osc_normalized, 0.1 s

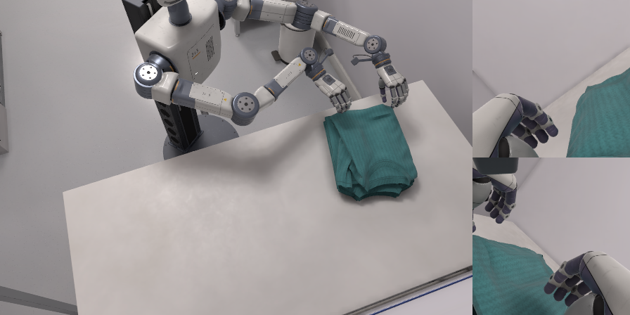R 640 174 146, 49 -13 -86, 83 -22 51, 40, tips 15 19 124, 21 74 126, 4 74 125, -13 74 122, -27 77 110. L 788 285 147, 42 -29 -86, -71 49 -51, 40, tips 15 -19 124, 21 -74 125, 4 -75 125, -13 -75 121, -28 -77 109. Base. Camera 810 -722 1333, -29 37 -89, 83 56 -4

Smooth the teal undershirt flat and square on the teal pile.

[-0.006, -0.016, 0.031, 0.008, 0.034, -0.049, 0.16, 0.000, 0.000, 0.000, 0.000, 0.000, 0.000, 0.000, 0.000, 0.000, 0.000, 0.000, 0.000, 0.000, 0.000, 0.000, 0.012, 0.005, 0.033, 0.021, 0.031, -0.005, 0.15, 0.000, 0.000, 0.000, 0.000, 0.000, 0.000, 0.000, 0.000, 0.000, 0.000, 0.000, 0.000, 0.000, 0.000, 0.000, 0.000, 0.000, 0.000]
